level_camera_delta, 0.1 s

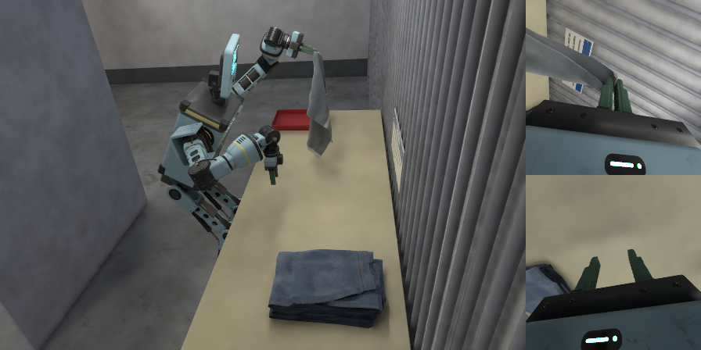R -45 920 1397, 1 100 -1, 19 1 98, 50. L 189 516 1822, 90 36 -24, 39 -92 7, 6. Base. Camera 1127, -6 54 84, 99 10 0

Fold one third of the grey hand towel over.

R500500500 L498500497487495503502 B500500500
